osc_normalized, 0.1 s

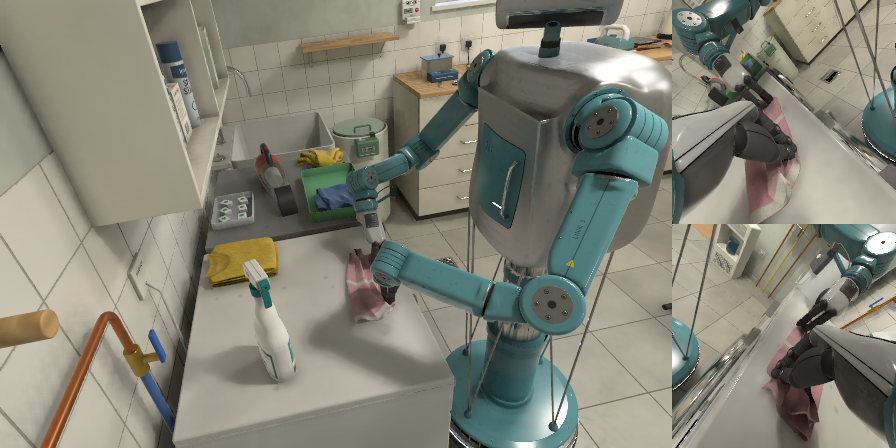R 408 -59 863, 0 1 -100, 2 100 1, 0, tips 12 51 122, 21 44 123, 2 48 124. L 413 99 865, 0 -1 -100, 1 100 -1, 0, tips 14 -44 125, 21 -47 125, 5 -46 125. Base. Camera 562 820 1555, -5 -84 -53, -99 12 -10

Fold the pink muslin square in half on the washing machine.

[0.000, 0.002, 0.000, 0.000, 0.000, 0.000, 1.00, 0.000, 0.000, 0.000, 0.000, 0.000, 0.000, 0.000, 0.000, 0.000, -0.003, -0.002, 0.000, 0.000, 0.000, 0.000, 1.00, 0.000, 0.000, 0.000, 0.000, 0.000, 0.000, 0.000, 0.000, 0.000, 0.000, 0.000, 0.000]
